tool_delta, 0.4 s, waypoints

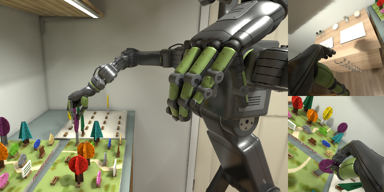R -275 296 821, -14 99 -2, -98 -14 -13, 0, tips 15 39 123, 23 52 125, 6 50 125, -10 43 56, -22 42 51. L 96 78 283, 0 100 0, 93 0 37, 96, tips 15 12 123, 21 -106 124, 4 -106 125, -13 -107 122, -28 -104 102. Base. Camera 1282, 1 24 97, 100 -2 0

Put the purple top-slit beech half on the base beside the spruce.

R501497515500500500501t502535480i496482491m499482488r500500500l500500500 L500501500 B500500500
